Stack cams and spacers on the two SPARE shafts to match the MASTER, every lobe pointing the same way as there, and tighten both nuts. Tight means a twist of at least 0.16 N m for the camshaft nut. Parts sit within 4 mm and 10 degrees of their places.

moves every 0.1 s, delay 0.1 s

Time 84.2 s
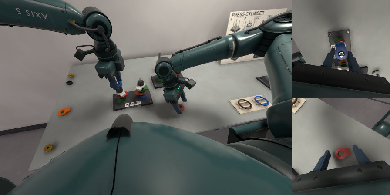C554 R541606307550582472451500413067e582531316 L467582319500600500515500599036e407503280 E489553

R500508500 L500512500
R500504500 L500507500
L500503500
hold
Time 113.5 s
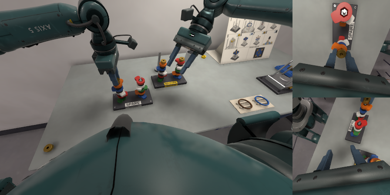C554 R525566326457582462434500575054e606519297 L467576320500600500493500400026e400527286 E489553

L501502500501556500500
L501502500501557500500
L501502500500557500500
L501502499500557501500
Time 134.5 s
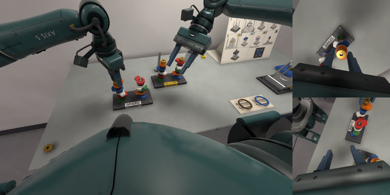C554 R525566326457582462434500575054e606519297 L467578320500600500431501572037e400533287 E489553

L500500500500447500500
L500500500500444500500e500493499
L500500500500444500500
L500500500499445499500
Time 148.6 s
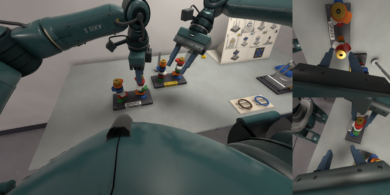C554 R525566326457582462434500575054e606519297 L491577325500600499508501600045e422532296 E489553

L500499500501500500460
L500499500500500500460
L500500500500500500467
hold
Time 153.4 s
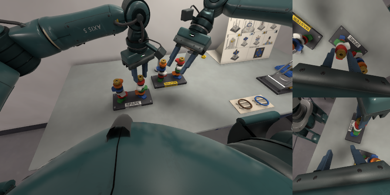C554 R525566326457582462434500575054e606519297 L491577324500600500431500428036e422531296 E489553

L500499500500441499500
L500499500499441499500
L500500500499441500500
L500500500500441500500
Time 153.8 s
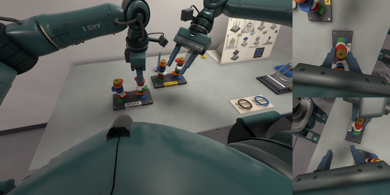C554 R525566326457582462434500575054e606519297 L491577324500600500512500401036e422530296 E489553

L500500500500441500500
L500500500500441499500e500493499
L500500500500440499500
L500500500500441500500
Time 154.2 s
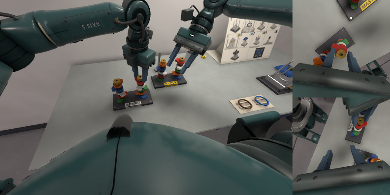C554 R525566326457582462434500575054e606518297 L491577324500600500585500447036e422528296 E489553

L500500500499441500500
L500500500499441499500
L500499500500441499500
L500499500500441500500
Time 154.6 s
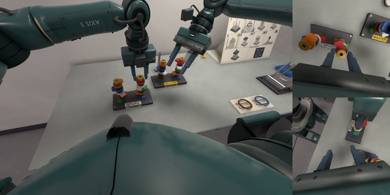C554 R525566326457582462434500575054e606519297 L491577324500600500595500532036e422525295 E489553

L500500500499441500500
L500500500499441500500
L500500500500441500500e502489498
L500500500500444500463
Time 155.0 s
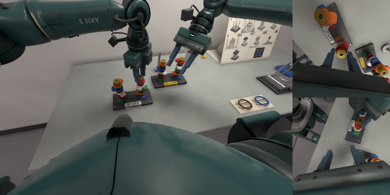C554 R525566326457582462434500575054e606519297 L491577324500600500536500593036e422522295 E489553

L500500500500465499500
L500500500
hold
hold
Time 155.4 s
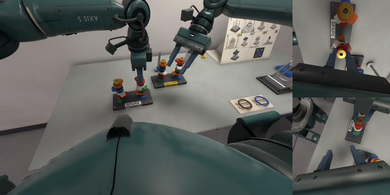C554 R525566326457582462434500575054e606519297 L491577325500600500494500600026e422520294 E489553

L500500500500500500500
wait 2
L500500500500524500500
L500500499500548501500
L500500500500558501500
L500500500500559501500
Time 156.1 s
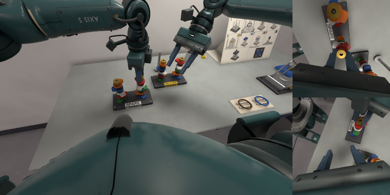C554 R525566326457582462434500575054e606519297 L491577324500600500528500596026e422521294 E489553

L500500500501559500500
L500500500501558500500
L500500500500558500500
L500500500500558500500
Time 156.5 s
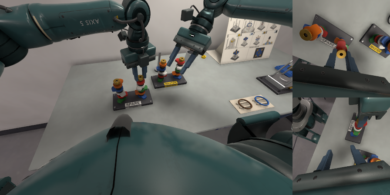C554 R525566326457582462434500575054e606519297 L491577324500600500592500540026e422524295 E489553

L500500500501559500500
L500500500501559500500
L500501500501558501500
L500501500501558501500
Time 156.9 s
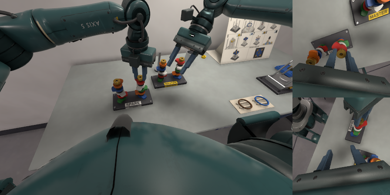C554 R525566326457582462434500575054e606519297 L491577325500600500589500455026e422527295 E489553

L500501500500559501500
L500500500500559500500
L500501500500559500500
L500501500501558500500
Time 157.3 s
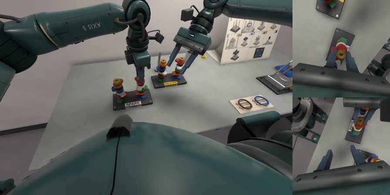C554 R525566326457582462434500575054e606519297 L491577325500600500523500403026e422529296 E489553

L500501499501558500500
L500501499500558501500
L500501499500558501500
L500501499500559500500
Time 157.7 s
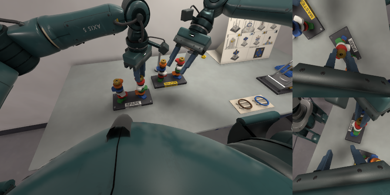C554 R525566326457582462434500575054e606519297 L491577325500600500441500420026e422531296 E489553

L500501499500559500500
L500501499500559501500
L500501499500558501500
L500501499500558500500
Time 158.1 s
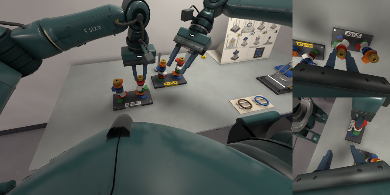C554 R525566326457582462434500575054e606519297 L491577325500600500400500494026e422532296 E489553

L500501499500559500500
L500501499500556501500
L500500499500537501500
L500500499500517500515
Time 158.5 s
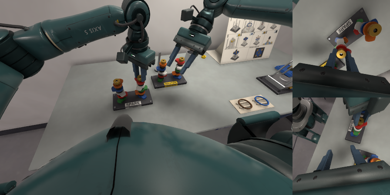C554 R525566326457582462434500575054e606519297 L491577325500600500430500572026e422534296 E489553

L499500499500506500510
hold
hold
L500500501500495500500
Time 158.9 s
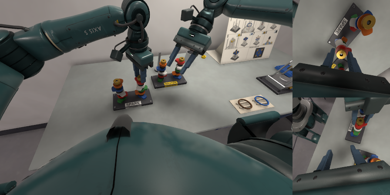C554 R525566326457582462434500575054e606519297 L491577324500600500443500582036e422534296 E489553

L500500500500475500500
L501500500500453500500
L501500500500443500500
L500500500500441500500
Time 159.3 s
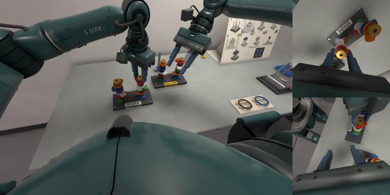C554 R525566326457582462434500575054e606519297 L491577324500600500417500556036e422533296 E489553

L500500500500441499500
L500500500500441499500
L500500500499440499500
L500500500499441500500
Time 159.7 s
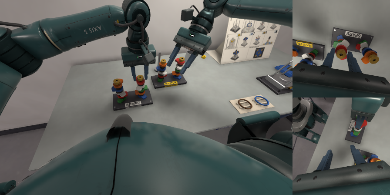C554 R525566326457582462434500575054e606519297 L491577324500600500404500472036e422532296 E489553

L500500500500441500500
L500500500500441500500
L500500500500441499500
L500500500500440499500
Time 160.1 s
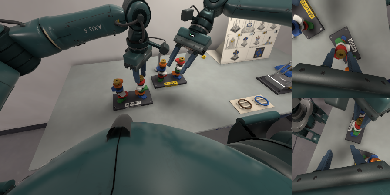C554 R525566326457582462434500575054e606519297 L491577324500600500461500408036e422531296 E489553

L500500500500440499500e499494499
L500500500499441500500
L500500500499441500500
L500500500500441499500
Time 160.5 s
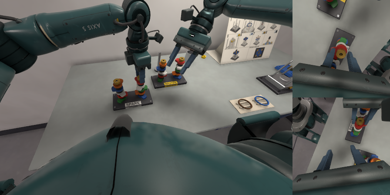C554 R525566326457582462434500575054e606519297 L491577324500600500547500412036e422529296 E489553

L500500500500441500500
L500499500500441500500
L500499500500441500500
L500500500500440499500
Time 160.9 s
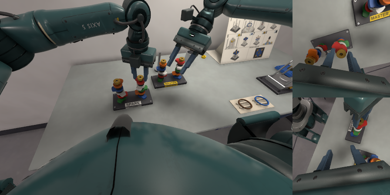C554 R525566326457582462434500575054e606519297 L492577324500600500598500480036e422527295 E489553

L500501500500440499500e500490498
L500500500499441500500
L500499500499441500500
L500500501500441499500
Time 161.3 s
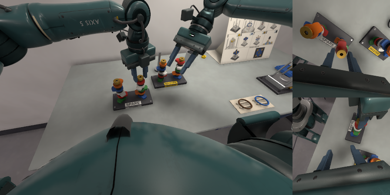C554 R525566326457582462434500575054e606519297 L491577324500600500577500564036e422523295 E489553

L500500500500441499500
L500500500499445500463
L500500500499466500500
L500500500500487500500
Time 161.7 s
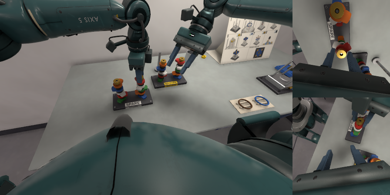C554 R525566326457582462434500575054e606519297 L491577325500600500502500600034e422520294 E489553

hold
hold
hold
L500500500500525500500
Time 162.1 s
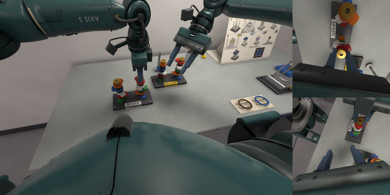C554 R525566326457582462434500575054e606519297 L491577325500600500490500600026e423520294 E489553

L500500500500549500500
L500500500501558500500
L500500500501558500500
L500500500501559500500
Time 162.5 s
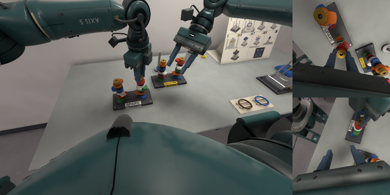C554 R525566326457582462434500575054e606519297 L491577324500600500555500583026e422522295 E489553

L500500500501559500500
L500500500501559500500
L500500500501559500500
L500500500501559501500
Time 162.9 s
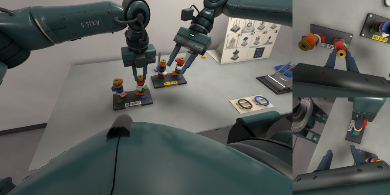C554 R525566326457582462434500575054e606519297 L491577324500600500599500510026e422525295 E489553

L500500500500558501500
L500500500500558500500
L500500500500559500500
L500500500501559500500
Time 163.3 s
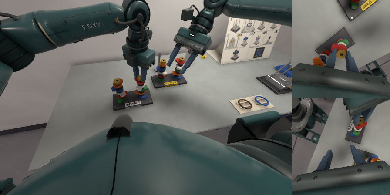C554 R525566326457582462434500575054e606519297 L491577325500600500572500430026e422528296 E489553

L500500500501559500500
L500500500500559501500
L500500500500559501500
L500500499501559500500
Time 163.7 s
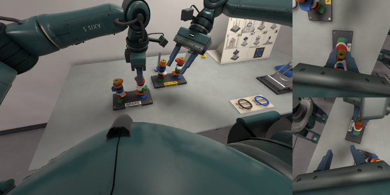C554 R525566326457582462434500575054e606519297 L491577325500600500492500400026e422530296 E489553

L500500499501559500500
L500500499500559500500
L500500499500559501500
L500500499500559501500
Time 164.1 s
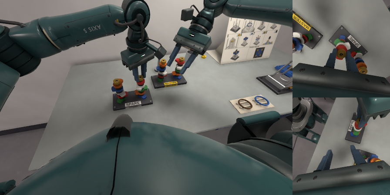C554 R525566326457582462434500575054e606519297 L491577325500600500418500443026e422532296 E489553

L500500499500559500500
L500500499500559500500
L500501499500559501500
L500500499500559501500
